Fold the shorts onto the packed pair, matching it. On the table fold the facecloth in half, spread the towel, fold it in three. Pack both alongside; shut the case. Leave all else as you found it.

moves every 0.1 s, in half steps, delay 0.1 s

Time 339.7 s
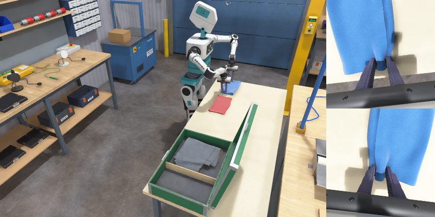C535 R642830788514599509588492454029e589744725 L671830841500599484412508548029e689737920

L499508503501500502500
hold
R498510501501502502493 L499508503501500502495
hold
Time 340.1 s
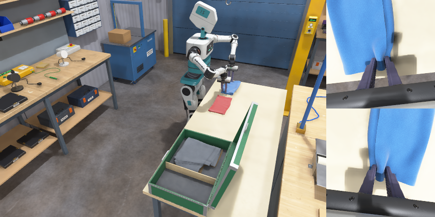C535 R643830788513599510588492454019e588744725 L671830841500599484412508547020e689737921

R497508499
hold
R497510499499500503494 L497508503501500502493
hold
R497508499
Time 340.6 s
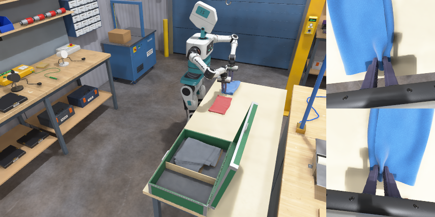C535 R643830788513599509588493453015e589744725 L671830841500599484412508547014e688737921

hold
R497510499500500500494 L499510503503498501495
hold
R497510499501500502500 L497508503501500502500
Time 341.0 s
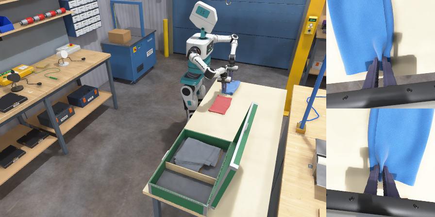C535 R643830788513599509588492453012e589744725 L671830841501599484412508547011e688737921

hold
R497508499501500502494 L497508503501500502495
L497510503503500501495
R497510499500500500495
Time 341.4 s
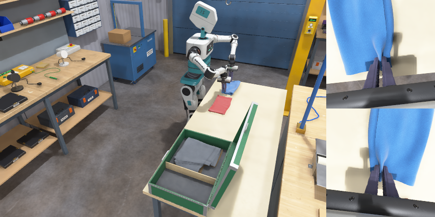C535 R643830788513599509588493453010e589744725 L671830841501599484412508547008e688737921

R497510499500500500495
R497508499501500502495 L499508503
hold
R497510499
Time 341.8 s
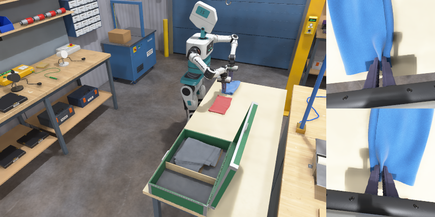C535 R643830788513599510588493453010e589744725 L671830841501599484412508547008e689737920

hold
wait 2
R501490497497500499500 L501490502
R505470496 L504470500500500500500
R508458494497500497500 L507458497497500499500
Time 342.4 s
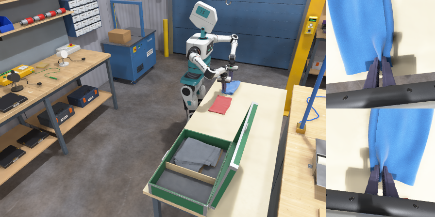C535 R643829788513599509588492453010e589743725 L671829841500599484412508547008e689737921

R508454494497500497500 L508454494
R510454492 L510456492
R513456490 L511458489
R513458490 L512458488
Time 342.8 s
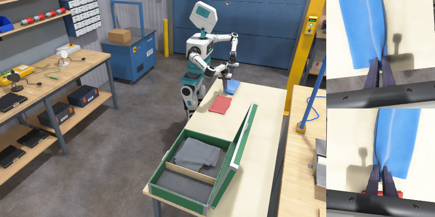C535 R644819787515599507588490453010e589739724 L673819840501599483412509547008e689733922

R513460490 L513458490
R511460489 L512460488
R511460489 L512460488
R512458488e500490500 L512458488e502474495
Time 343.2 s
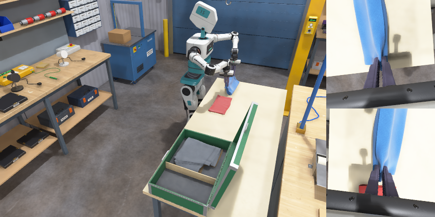C535 R647810784515599507588490453010e588734723 L676810838501599483412509547008e689729922

R512458488e503476501 L511458489
R511460489e502466499 L512460488
R513460490499500498500 L512460488
R512460488 L511460491
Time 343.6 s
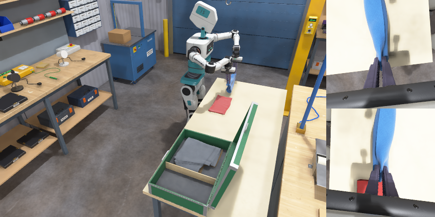C535 R650801782515599507588490453010e588729723 L679801835501599483412509547008e689723920

R512458488 L512458488
R508456492 L510458492
R504456494 L504456494
R502456495501500502500 L502454495
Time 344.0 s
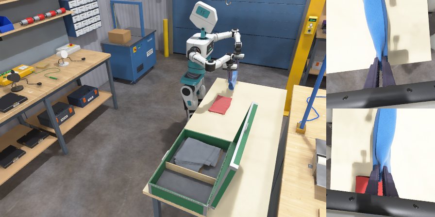C535 R652792780515599507588490453010e588725722 L681792833501599483412509547008e689720919

R502454495 L504454494501500502500
R502454495501500502500 L504456494
R502456495 L502456495
R503456497501500502500 L502454495501498502500
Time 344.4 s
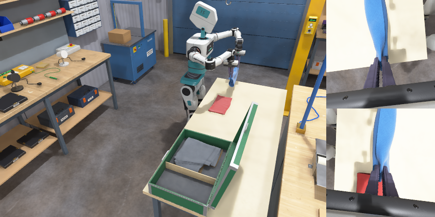C535 R652781779514599508588491453010e588721723 L682782832500599484412508547008e689716918

R502454495 L502454495
R504454494501500502500 L504456494503500501500e498474490
R504458494 L502460495e497474488
R501476497 L501474497
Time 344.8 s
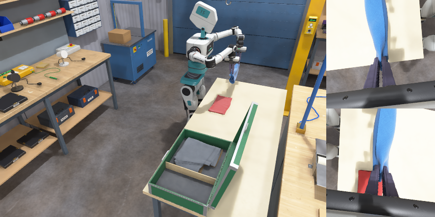C535 R653771777513599508588493453010e588716723 L682772831499599484412506547008e689711916

R500492500
hold
hold
hold
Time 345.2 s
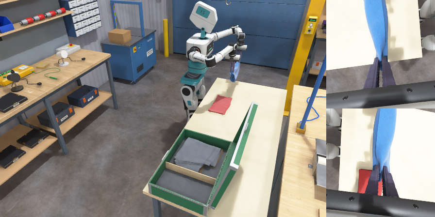C535 R653768777512599509588493453010e588715724 L682768831499599485412506547008e688709915

hold
hold
hold
hold
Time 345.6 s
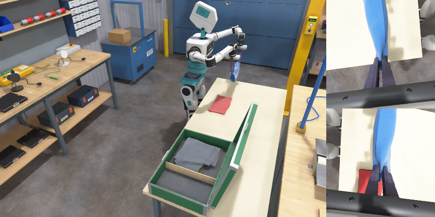C535 R653768777513599508588493453010e588715724 L682768831499599485412506547008e688709915

hold
hold
hold
hold
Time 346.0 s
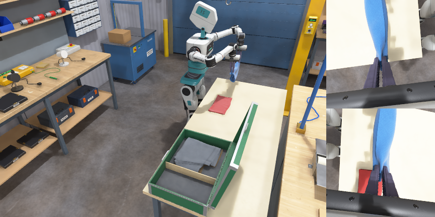C535 R653768777512599508588493453010e588715724 L682768831499599485412506547008e688709915

hold
hold
hold
hold
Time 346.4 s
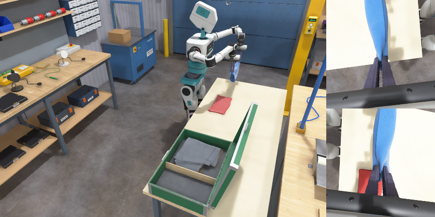C535 R653768777512599509588493453010e588715724 L682768831499599485412506547008e688709915

B499500498
B495500490
B488500477
L497498499 B480501462
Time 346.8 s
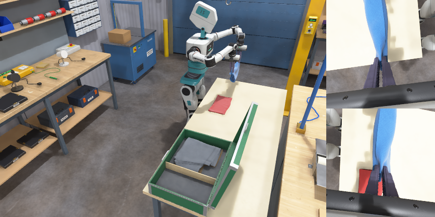C535 R652768777512599508587493452010e586715724 L682769830499599485412506548008e688709914

R496498500 L497498497 B474501449
B469502439
R497500499500502500500 L497500499500502500500 B466502432
B464502429
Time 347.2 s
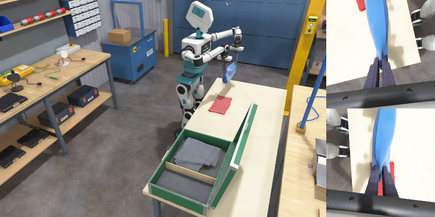C535 R631768772514599507580493440009e558715729 L668769820496599485420506560008e687709903

L500498500 B463502428
B465502431
B468502437
B473502447
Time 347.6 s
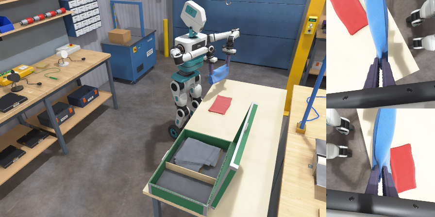C535 R598768771515599503565493424009e518715744 L645768809493599487435506576008e682709886

R502500499501502502500 B479501458
B486501471
R504500498 L503502501 B493500486
B499500494
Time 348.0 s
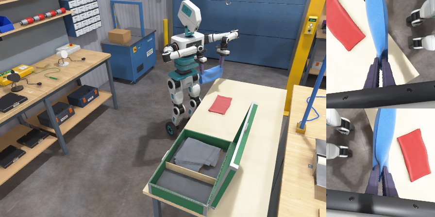C535 R579768774515599502554493416009e497715758 L630768806492599488446506584008e677709876

R504500500 B501500491
B500500482
R497500499 B500500472
B500500463
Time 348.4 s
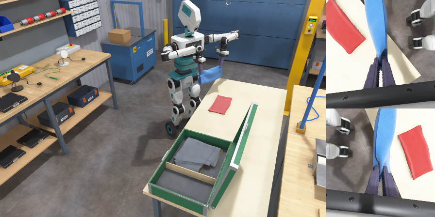C535 R576768773514599501551494414009e493715760 L628769803491599488449506586008e677710873

B500500455
L499500498 B499500447
R498500501 B499500441
B500500435
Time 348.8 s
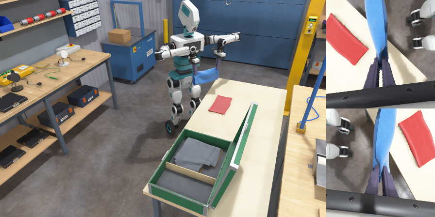C535 R562768770515599499539494408009e478715769 L617769793489599489461506592008e675710855

B500500430
R499500498 B500500426
B500500423
L498498501 B500500420
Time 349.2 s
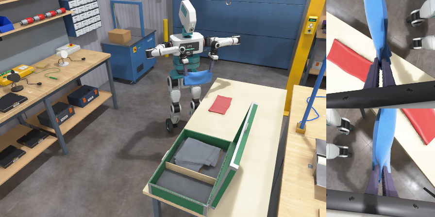C535 R538768770514599496519494402009e456715786 L598769781487599492481506598007e668710829

B500500419
B500500419
B500500420
B500500422
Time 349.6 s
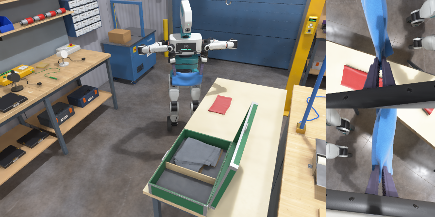C535 R512768775513599493494494400009e436715811 L572768771486599495506506600007e652709801

B500500425
B500500430
B500500435
B500500440
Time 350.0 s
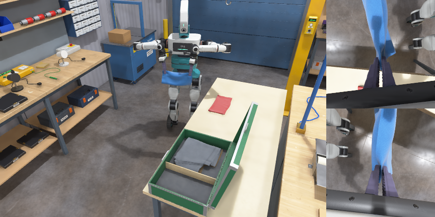C535 R489768786511599490472494404009e424715838 L547768769485599498528506596007e631709780

B500500446
L502500499 B500500454
B500500462
R502500499 B500500470
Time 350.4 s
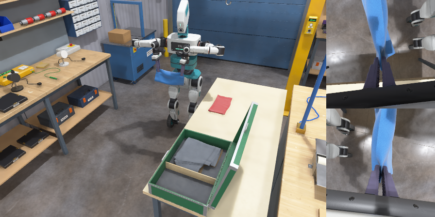C535 R475768797509599488456494410009e419715860 L529768770485599501544506590007e614709767

B500500479
B500500488
R502500499 L503500501 B501500496
B504500500
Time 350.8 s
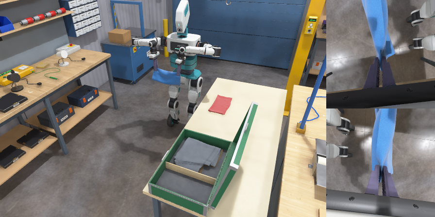C535 R470768802508599488450494414009e418715868 L522768772485599502550506586007e606709763

B508500500
B513500500
B518500500
B523500500
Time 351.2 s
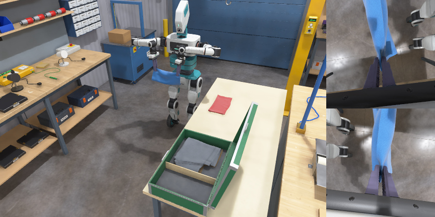C535 R468768800508599488450494414009e417715865 L521768769485599502550506586007e605710760

R499500498 B527500500
B532500500
L499500498 B536500499
B540500499
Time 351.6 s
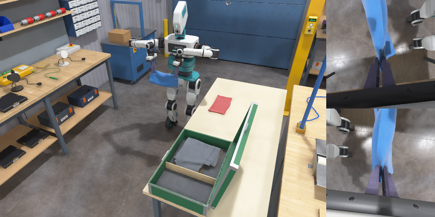C535 R463768789508599488450494413009e411715855 L515768759485599502550506586007e599710750

B544500500
B548500500
B552500500
B555500500
